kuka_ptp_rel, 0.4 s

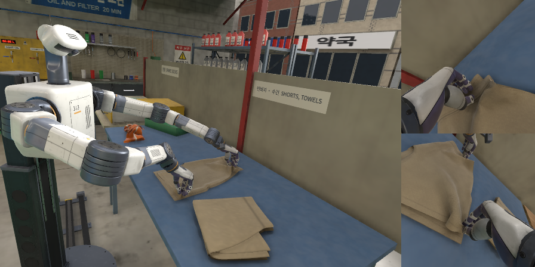R joints 83 28 -105 103 -134 52 -118, 545 -11 35, 0 -1 -100, 86 51 0, 0, tips 14 38 125, 21 51 126, 2 49 126, -13 47 122, -27 49 110. L joints 75 28 -93 43 -132 40 -122, 804 328 21, 17 5 -98, -93 -32 -17, 10, tips 15 -34 124, 21 -59 126, 4 -59 125, -13 -60 122, -28 -62 109. Torso joints 661. Base. Camera 601 -886 580, 1 95 -30, 100 2 8

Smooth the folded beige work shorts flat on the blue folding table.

R: PTP_REL {A1 -0.01, A2 0.00, A3 0.00, A4 -0.08, A5 0.00, A6 -0.07, A7 -0.05}
R: GRIP(0.3)
L: PTP_REL {A1 0.70, A2 0.48, A3 -0.04, A4 1.08, A5 0.26, A6 1.17, A7 -0.25}
L: GRIP(30.8)
L: SET_thumb({thumb_x 0.2, thumb_y 13.4, thumb_z 0.1})
L: SET_index({index_x 0.0, index_y -12.1, index_z 0.0})
L: SET_middle({middle_x 0.2, middle_y -8.7, middle_z 0.5})
L: SET_ring({ring_x 0.0, ring_y -9.4, ring_z 0.0})
L: SET_little({little_x 0.4, little_y -10.4, little_z 0.5})
